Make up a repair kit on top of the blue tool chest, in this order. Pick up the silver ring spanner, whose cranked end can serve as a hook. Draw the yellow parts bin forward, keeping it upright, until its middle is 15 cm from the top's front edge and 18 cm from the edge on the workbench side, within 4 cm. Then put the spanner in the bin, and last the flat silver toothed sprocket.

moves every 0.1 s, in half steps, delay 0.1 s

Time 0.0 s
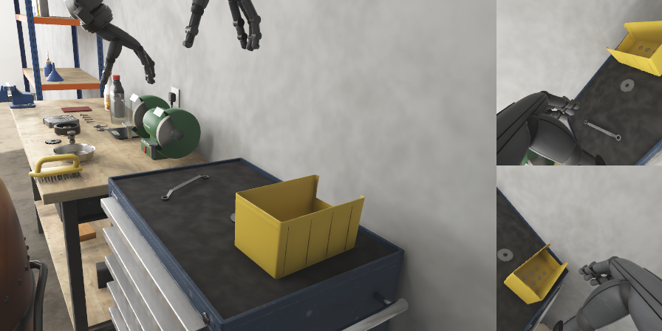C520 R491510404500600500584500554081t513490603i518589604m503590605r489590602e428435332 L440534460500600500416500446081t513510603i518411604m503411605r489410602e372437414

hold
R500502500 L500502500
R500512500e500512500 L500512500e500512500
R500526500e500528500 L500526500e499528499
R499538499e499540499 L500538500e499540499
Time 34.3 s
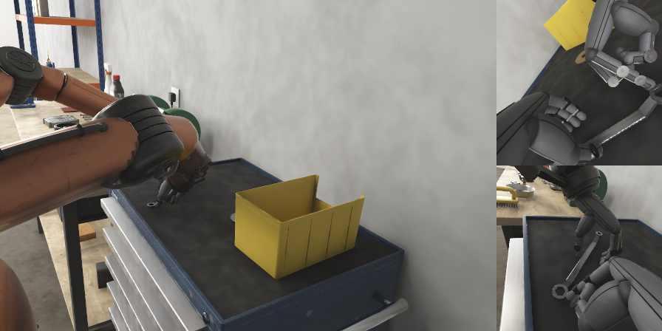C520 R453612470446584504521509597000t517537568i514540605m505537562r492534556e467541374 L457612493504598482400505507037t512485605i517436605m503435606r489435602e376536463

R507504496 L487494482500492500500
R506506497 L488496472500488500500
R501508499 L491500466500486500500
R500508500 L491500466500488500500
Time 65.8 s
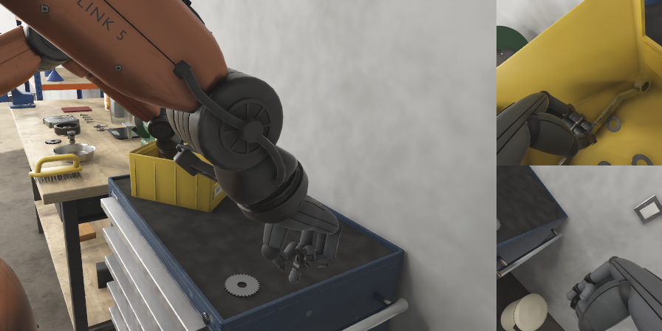C520 R518566340500600500583500555000t517537567i515540604m505537562r492534556e444477293 L465611501519597482499482402005t513472604i517454605m503455605r489456602e403517449

Lt499511500i500488500m500487500r500487500
L500498500t499505500r501490500
L500486500m500495501
L500468500r500498500
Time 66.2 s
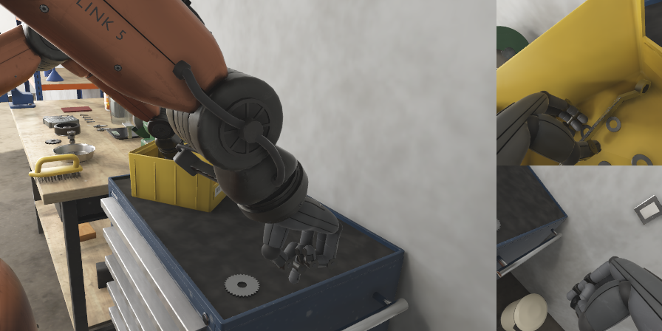C520 R518566340500600500583500555000t517537567i515540604m505537562r492534556e444477293 L465610501519597482499482402027t512481604i517441605m503442605r489442602e403517448

L499444499m500499500r500499500
L499426499m500501500
L499414499
L501408499
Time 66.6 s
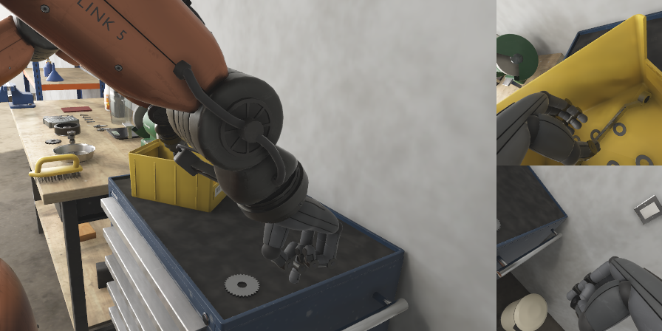C520 R518566340500600500583500555000t517537567i515540604m505537562r492534556e444477293 L464598501519597482500482402027t512480605i517441605m503441605r489441602e399509446

L500412500
L500422500
L500442500
L501460499
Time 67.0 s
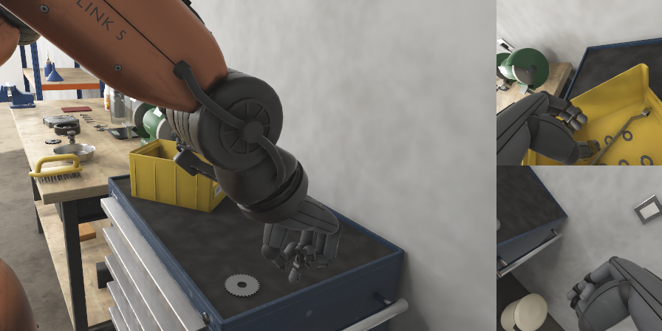C520 R518566340500600500583500555000t517537567i515540604m505537562r492534556e444477293 L465580501519597482499482402026t512480605i517441605m503441606r489441602e395503443

L500480500
hold
hold
L500500500
hold
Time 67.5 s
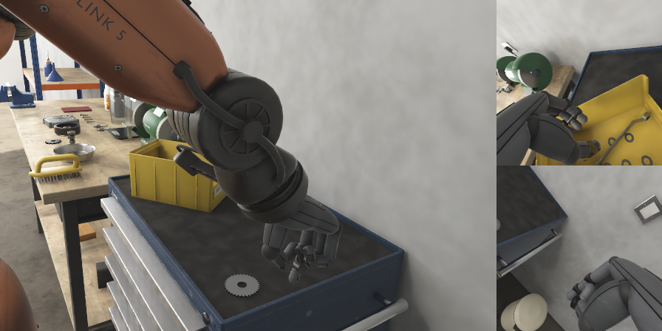C520 R518566340500600500583500555000t517537567i515540604m505537562r492534556e444477293 L465576501519597482499482402026t512480605i517441605m503441606r489441602e395502442

Lt500503501i500496501m500503498r500501500
Lt500512502i498486502m501514488r500509496
Lt500522500i496477500m501520474r501522480
Lt501525498i496476497m501516466r502524463
Lt500519497i497484497m501508474r501515464
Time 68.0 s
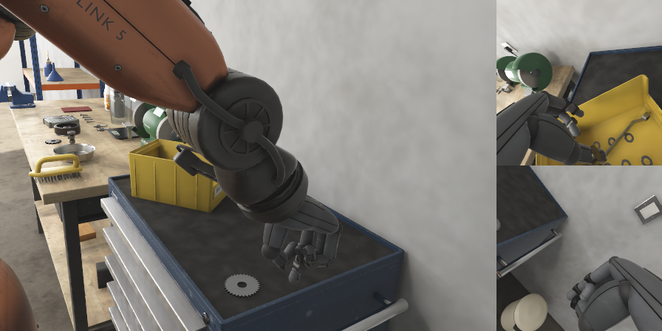C520 R518566340500600500583500555000t517537567i515540604m505537562r492534556e444477293 L465576501519597482499482402047t512500606i514419606m504461579r491463581e395502442

Lt500511498m501502484r501504477
Lr501499490
Lm500500496r500499495
L500500497t500495501i500505501
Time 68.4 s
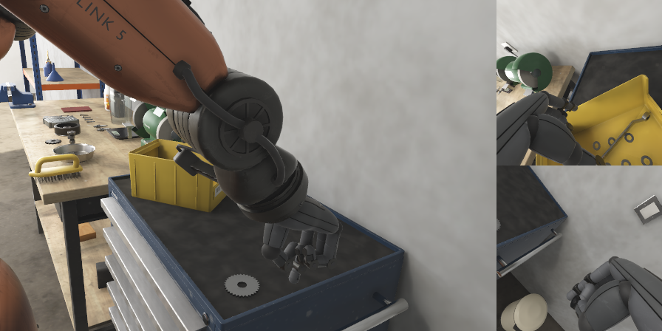C520 R518566340500600500583500555000t517537567i515540604m505537562r492534556e444477293 L465576501519597482499482402061t512510603i513411604m505463563r492466557e395502442

L504500487503506500500t501490499i500511497r500500498
L508500474503512500500t500486494i500511494e491492497
L515502456503520500500t500487488i500513487
L523504442506528500500t500489488i500511489
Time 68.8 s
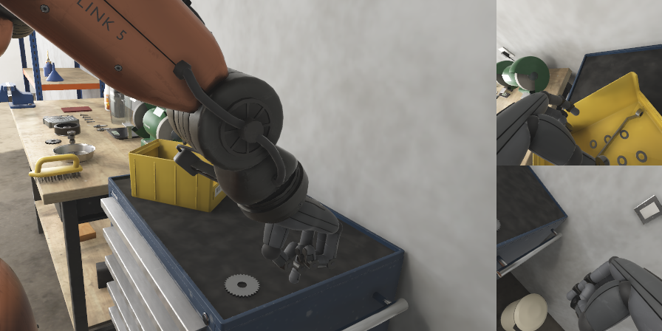C520 R518566340500600500583500555000t517537567i515540604m505537562r492534556e444477293 L466577496517597482491483402038t513495598i513426598m505463563r492466555e394500441

L527504432507532501500t501489492i501510493
L526506427507534501500t501489496i501509498
L527506426506536500500t501493499i501505500
L526506427506534500500i500504500
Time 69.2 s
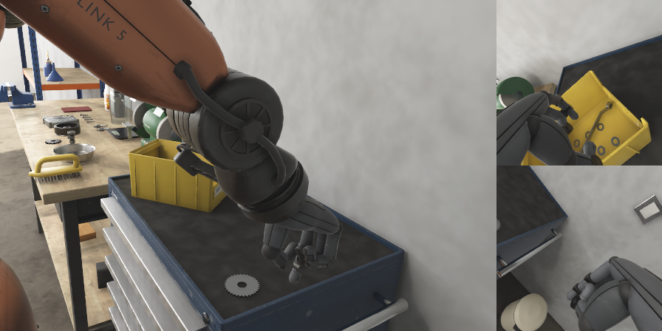C520 R518566340500600500583500555000t517537567i515540604m505537562r492534556e444477293 L472578480512598484466489407020t514483590i514438591m505463563r492466555e393496437

L527504429506534500500
L529506427506534500500i500501500
L527506426506536500500t499501500
L527504426507536501500t500498499i501505499m500500499r500500499e504496493
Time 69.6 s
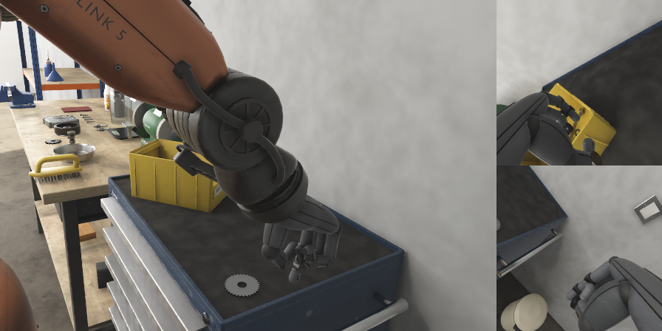C520 R518566340500600500583500555000t517537567i515540604m505537562r492534556e444477293 L478579464508599486443493418018t514482591i514440591m505463563r492466555e395493434

L526504427507534501500t500499500i500501500m500501500r500499500
L526506427506534500500t500499500i500499500r500500501
L527506426506536500500r500500501
L526506427507534501500
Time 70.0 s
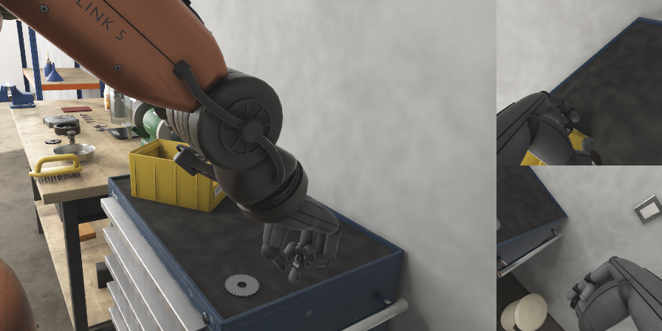C520 R518566340500600500583500555000t517537567i515540604m505537562r492534556e443478293 L484581449504599490423496436016t514481591i514441591m505464563r492466556e397493432

L526506427506534500500m500499500
L527508426506534500500
L527510426506534500500
L527514426506534500500
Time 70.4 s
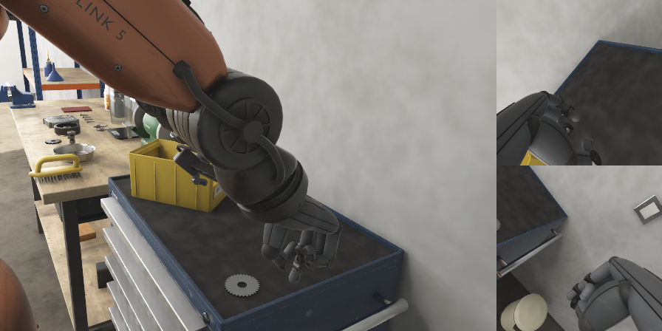C520 R518566340500600500583500555000t517537567i515540604m505537562r492534556e443478293 L489582433502600494409499458017t514481591i514440591m505463563r492466556e401493429

L526524427506530500500
L524534432506526500500
L522542440504522501500e540524497
L519546449503518500500
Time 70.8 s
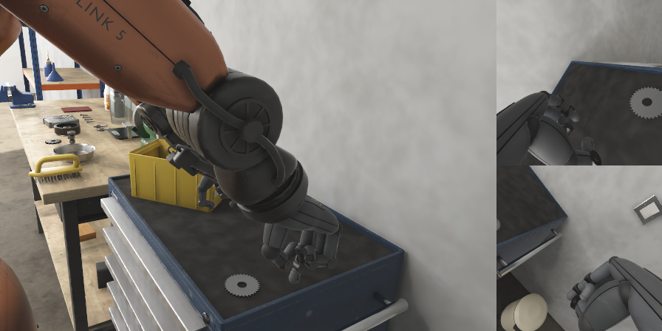C520 R518566340500600500583500555000t517537567i515540604m505537562r492534556e443478293 L495590418500600498403500477017t514481591i514440591m505463563r492466556e410497427

L516548457503512500500
L514548460501510501500
L514548463500508500500
L511548466501508499500
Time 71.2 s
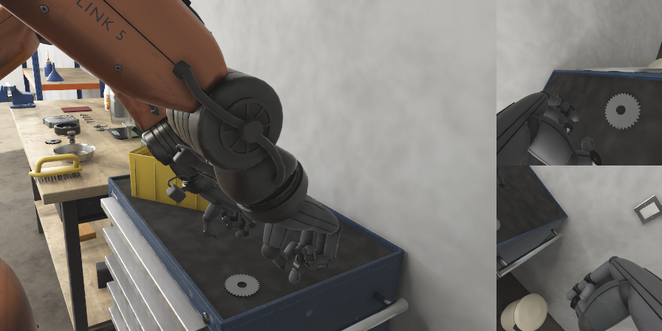C520 R518566340500600500583500555000t517537567i515540604m505537562r492534556e443478292 L498600409500600499401500485017t514481591i514440591m505463563r492466556e418504427

L509548467501506499500
L511546469503506500500
L511538472501506501500
L508530477500506500500
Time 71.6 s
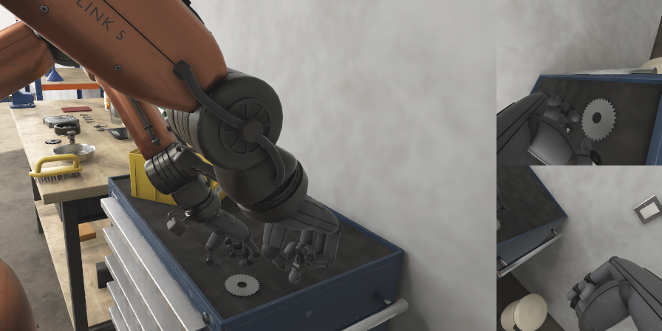C520 R518566340500600500583500555000t517537567i515540604m505537562r492534556e443478292 L500610402500600501400500490017t514481591i514440591m505463563r492466556e425512427

L503516489
L500506497
hold
hold
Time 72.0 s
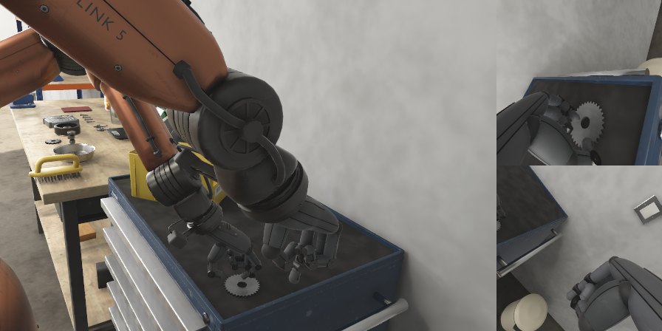C520 R518566340500600500583500555000t517537567i515540604m505537562r492534556e443478292 L501612401500600500400500492017t514481591i514440591m505463563r492466556e426514428

hold
L497500500
L494504500
L494504500
L494506497
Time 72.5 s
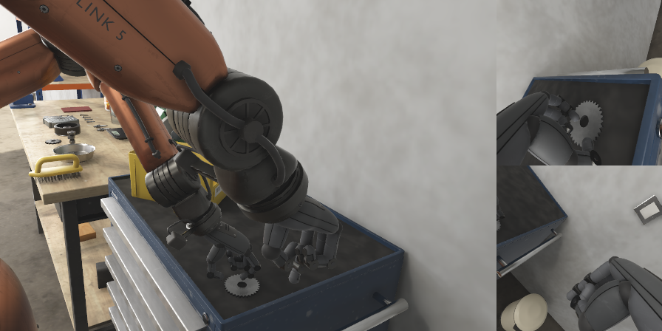C520 R518566340500600500583500555000t517537567i515540604m505537562r492534556e443478292 L500613401500600500400500492017t514481591i514440591m505463563r492466556e426515428

L497506497
L499506499
L499504501
L499504501
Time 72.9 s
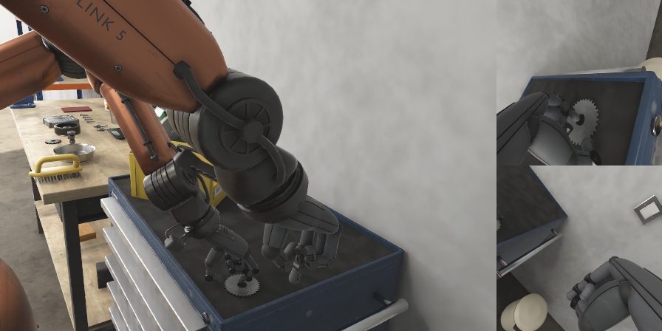C520 R518566340500600500583500555000t517537567i515540604m505537562r492534556e443478292 L500614400500600500400500492017t514481591i514440591m505463563r492466556e426516429

L500504500
L500506500
L500506500
L500504500
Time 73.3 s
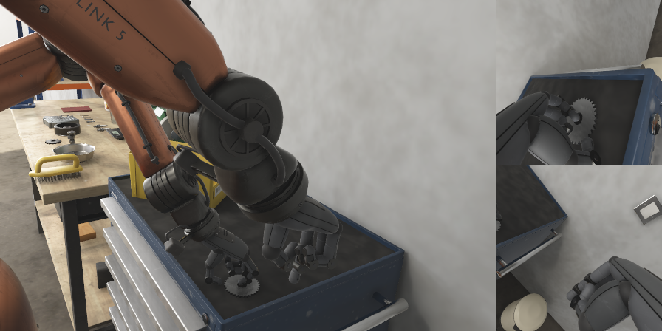C520 R518566340500600500583500555000t517537567i515540604m505537562r492534556e443478292 L500616400500600500400500492017t514481591i514440591m505463563r492466556e427517429

L500504500
L500506500
L500506500
L500504500
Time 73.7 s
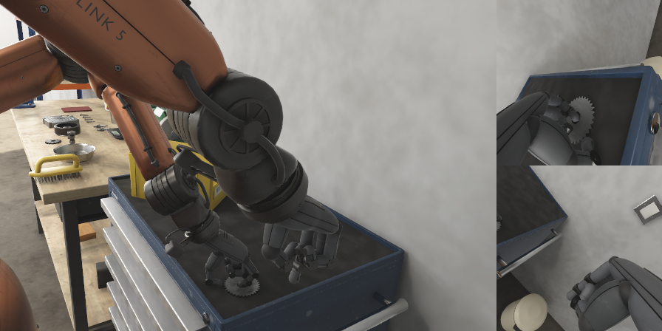C520 R518566340500600500583500555000t517537567i515540604m505537562r492534556e443478292 L500617401500600500400500492017t514481591i514440591m505463563r492466556e427518430

L497504500i500500501
hold
hold
Lt500495500i500504501
hold
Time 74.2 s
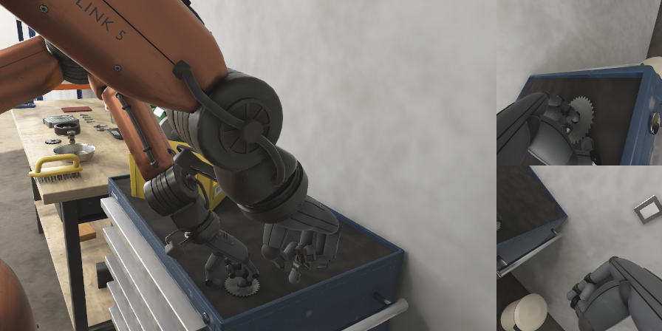C520 R518566340500600500583500555000t517537567i515540604m505537562r492534556e443478292 L500617401500600500400500492016t514480591i514441591m505463563r492466556e427518430

Li500504501
L497506500t501498500i501505500
Lt500503500
Lt500501499i500501499
Lt500497498i500504498m500500498r500500498
Lt500497499i500503499m500500497
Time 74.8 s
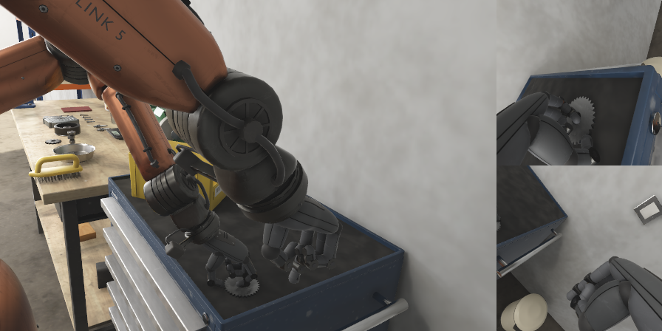C520 R518566340500600500583500555000t517537567i515540604m505537562r492534556e443478293 L500617401501600500400501492011t514477590i515445591m505463562r492466555e427518430

L497504500t500497499r500500497
Lt501496499i501505499m500500497
Li501506499r500500498
Lt500495498i501507498m500500498r500499498
Lt500494498m500500498
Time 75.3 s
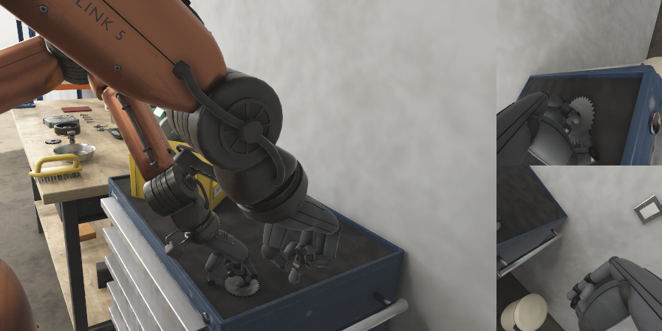C520 R518566340500600500583500555000t517537567i515540604m505537562r492534556e443478292 L500617401501600500400501492011t515477590i515445591m505463558r492466552e427518430

L500498500500500500500t500493497i501508497r500499498
L499494499t500492497m500500498
L499486499499500501500t501491497i502509497r500500498
L499476499t501492497m500500498r500499498
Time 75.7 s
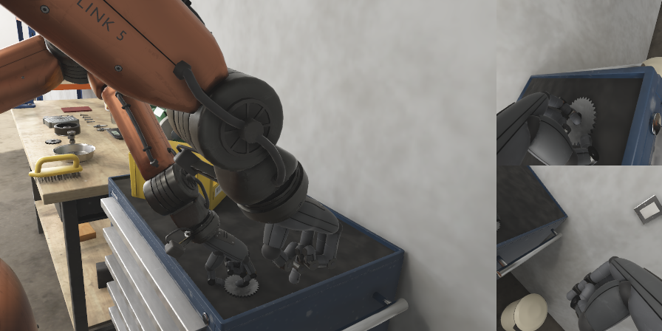C520 R518566340500600500583500555000t517537567i515540604m505537562r492534556e443478292 L500616400500600500400500492009t514477590i515446591m505463556r492465550e426517430

L500470500t501495498i501505498m500500498
L500468500r500499498
L500476500t501493498i500507497m500499498
Lt501492497i501508496
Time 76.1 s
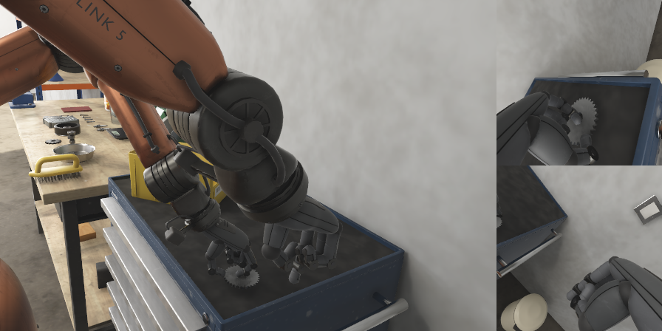C520 R518566340500600500583500555000t517537567i515540604m505537562r492534556e443478292 L500610400500600500400500491009t514476590i515446592m505463554r492464547e425512428

Lt501491496i501509495
Lt502490496i502510495
Lt502489495i502511494
L497492506
L495480517
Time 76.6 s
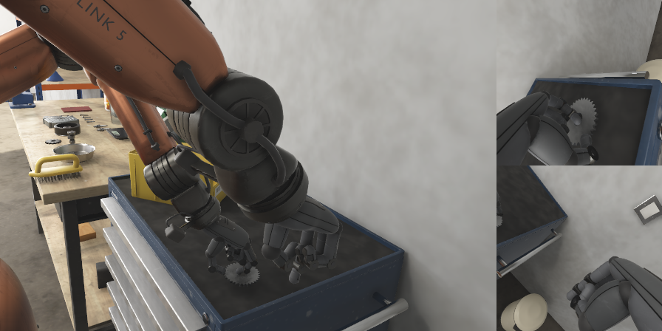C520 R518566340500600500583500555000t517537567i515540604m505537562r492534556e443478292 L500609401500600500400500491010t514476591i515446592m505462553r492464547e424512428

L491466533501500501500
L484452546500500503500
L481444554
L482440555500500503500
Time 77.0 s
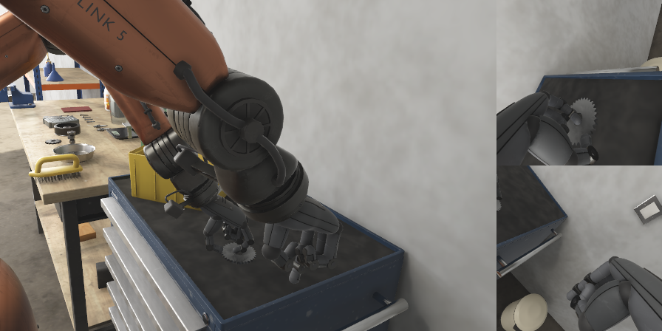C520 R518566340500600500583500555000t517537567i515540604m505537562r492534556e443478292 L497600410499600500400499491010t514476591i515446592m505462553r492464547e417503428

L482440558
L482440558500500503500
L480446561499500504500
L477450567
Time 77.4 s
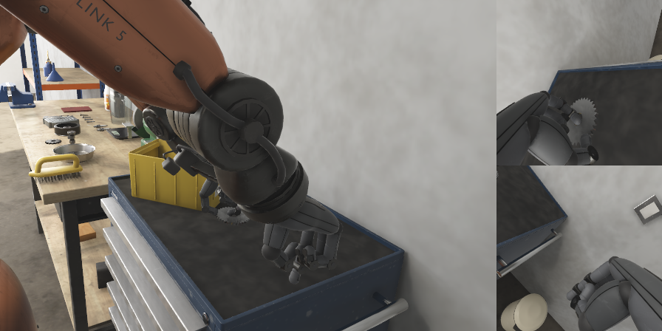C520 R518566340500600500583500555000t517537567i515540604m505537562r492534556e443478292 L493587423496600500400496491010t514476591i515446592m505462553r492464547e406498431

L476456571499500504500
L477462575
L476472580501502504500
L473480582500502506500
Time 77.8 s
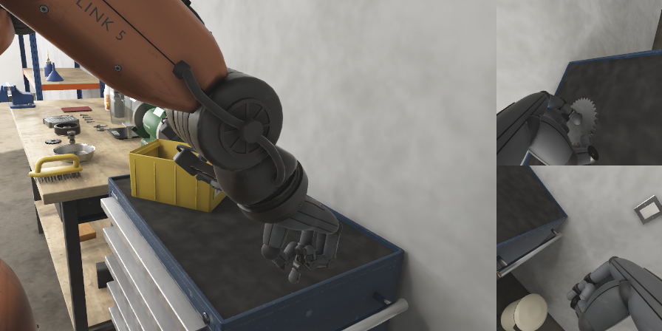C520 R518566340500600500583500555000t517537567i515540604m505537562r492534556e443478292 L487579442493600500401493492009t514476591i515446592m505462553r492464547e396499439

L473488585
L473494588500500503500
L473498588501500504500
L472500587500500506500
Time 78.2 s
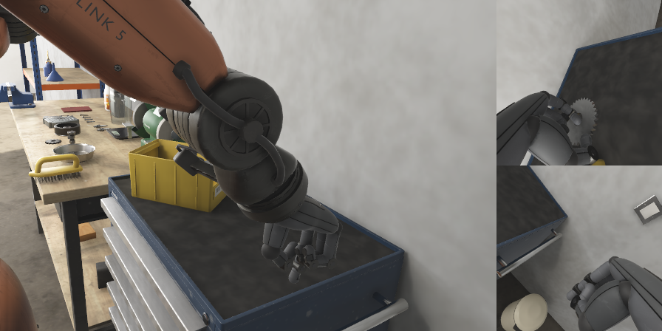C520 R518566340500600500583500555000t517537567i515540604m505537562r492534556e443478292 L482578459490600500401490492009t514476591i515446592m505462553r492464547e390505446

L472500587e483536531
L473500588500500503500e486538528
L473500585500500506500e495536523
L474498581e499536521
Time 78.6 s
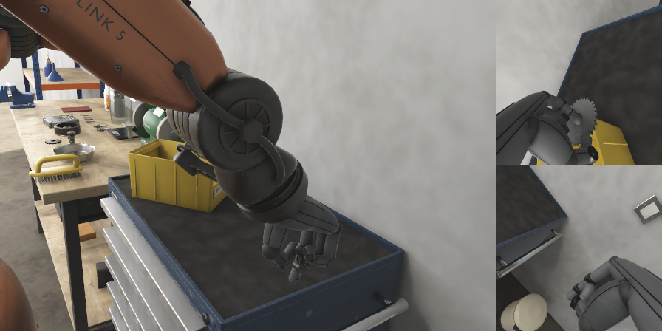C520 R518566340500600500583500555000t517537567i515540604m505537562r492534556e443478292 L475578480486599499401486492009t514476590i515446592m505462553r492464547e387513452

L477498570500500503500
L482500550
L492500528501500501500
L497498511
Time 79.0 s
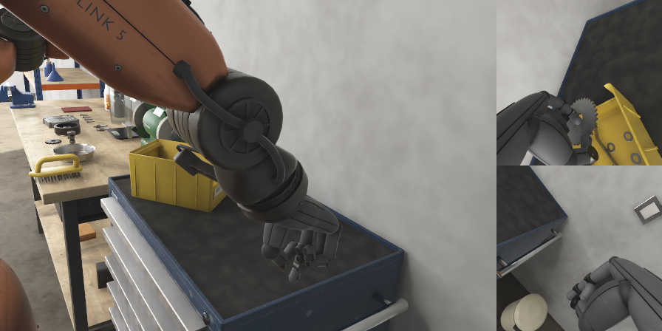C520 R518566340500600500583500555000t517537567i515540604m505537562r492534556e443478292 L472578489485599499401485492009t514476590i515446592m505462553r492464547e388518455

hold
L499498499
hold
L500508500
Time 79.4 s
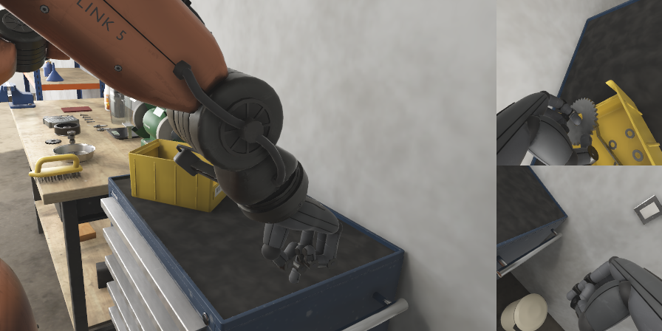C520 R518566340500600500583500555000t517537567i515540604m505537562r492534556e443478292 L472578490485599499401485492009t514476590i515446592m505462553r492464547e388518455

L500522500
L500540500
L499556499
L499568499
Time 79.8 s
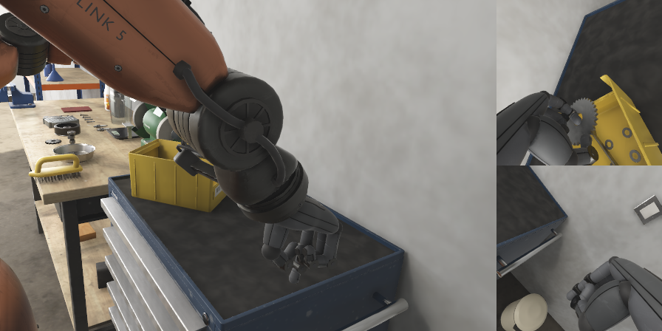C520 R518566340500600500583500555000t517537567i515540604m505537562r492534556e443478292 L472586490485599499401485492009t514476590i515446592m505462553r492464547e388521456

L500570500
L500572500
L499570499
L497566500499498501500
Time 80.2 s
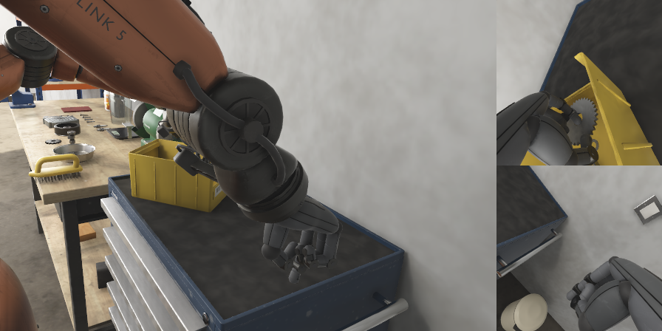C520 R518566340500600500583500555000t517537567i515540604m505537562r492534556e443478292 L472602489485599499401485492009t514476590i515446592m505462553r492464547e389528458

L500554500
L500542500
L499530499
L499518499
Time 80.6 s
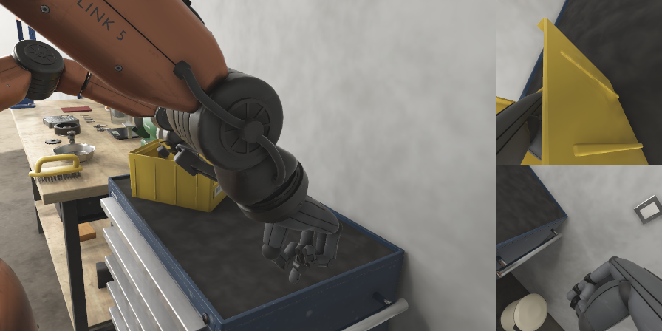C520 R518566340500600500583500555000t517537567i515540604m505537562r492534556e443478292 L472612490485599498402484491009t514476590i515446592m505462553r492464547e391533459

hold
L500500500
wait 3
Lt501494498i501506497
Lt500501500i500501500
Lt500502500i500498500
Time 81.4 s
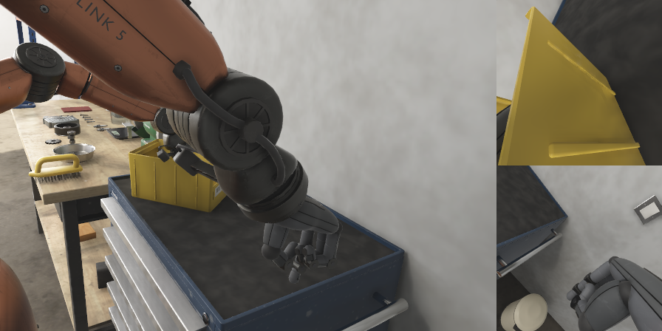C520 R518566340500600500583500555000t517537567i515540604m505537562r492534556e443478292 L472613490485599498402485491009t514476591i515446592m505462553r492464547e391534459

Lt499505500i499495500
Li499494500m500501502r500501502
Lt500503500m500501505r500501504
Lm500502506r500501504
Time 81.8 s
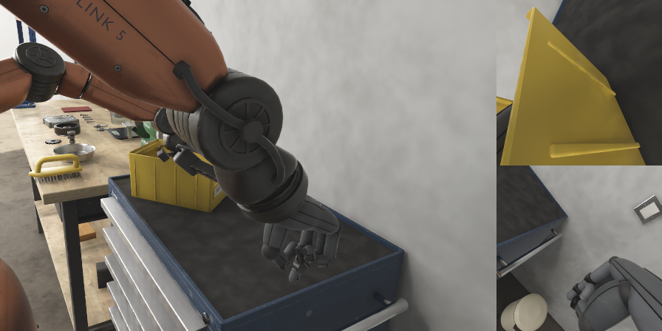C520 R518566340500600500583500555000t517537567i515540604m505537562r492534556e443478292 L472613490485599499402485491016t513481591i514442592m505463554r492464548e391534459

Lm500501506r500501505
Lm500500505r500501504
Lr500501504
hold
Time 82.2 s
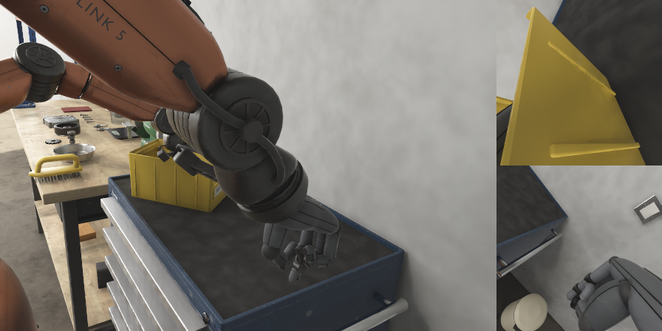C520 R518566340500600500583500555000t517537567i515540604m505537562r492534556e443478292 L472613490485599499402485491017t514481591i514441592m505464561r492466554e391534459

hold
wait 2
L500490500
L500474500
L500450500e489480497
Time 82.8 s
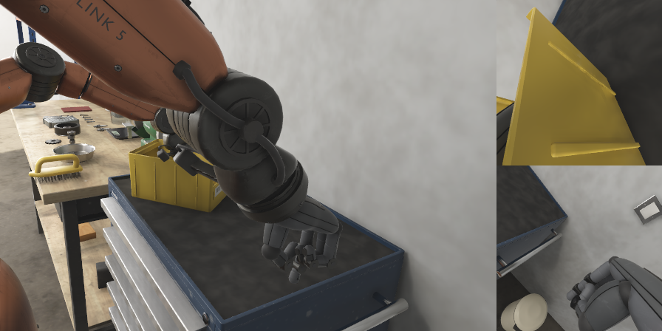C520 R518566340500600500583500555000t517537567i515540604m505537562r492534556e443478292 L472611490485599499402485491017t514481591i514441592m505463562r492466556e391532459

L499426499
L497408500
L501398499
L500396500
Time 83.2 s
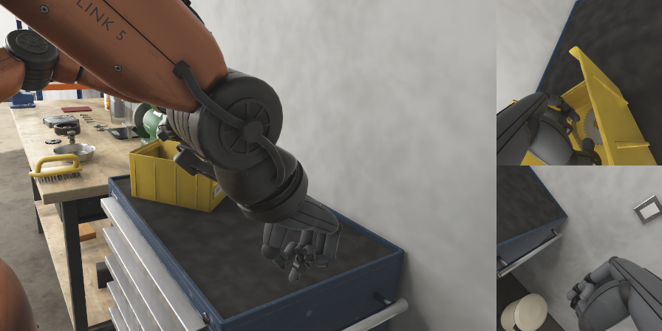C520 R518566340500600500583500555000t517537567i515540604m505537562r492534556e443478292 L472595490485599499402485491017t514481591i514441592m505463562r492466556e388523457

L499396499499500499500
L490398499500500497500
L479398496501498496500
L463404492501494493500
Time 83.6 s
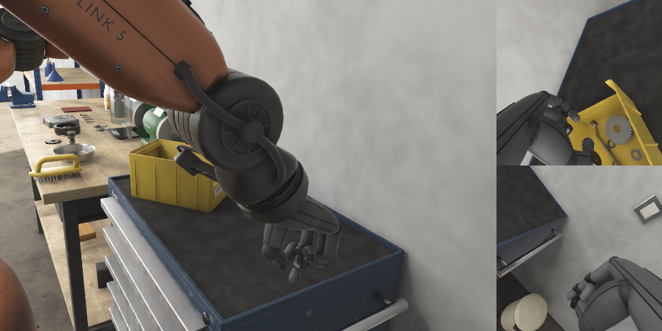C520 R518566340500600500583500555000t517537567i515540604m505537562r492534556e443478292 L471572489486599499401486491017t514481591i514441592m505463562r492466556e385513453

L449410492500492489500e435448478
L442418491500492486500
L439426491503492486500
L448440491503492489500
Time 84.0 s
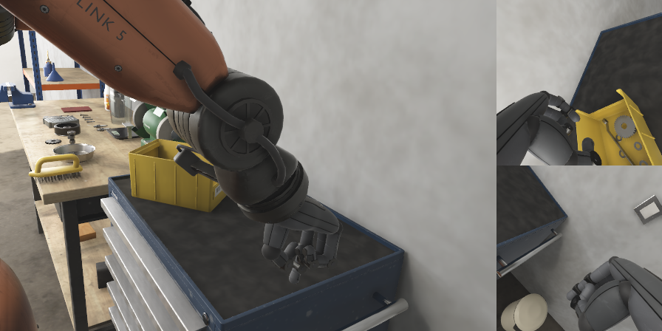C520 R518566340500600500583500555000t517537567i515540604m505537562r492534556e443478293 L460553488495600499401495485017t514481591i514441592m505463562r492466556e370501446

L463458492500494492500
L480476495
L492490500
L497498500500500500500
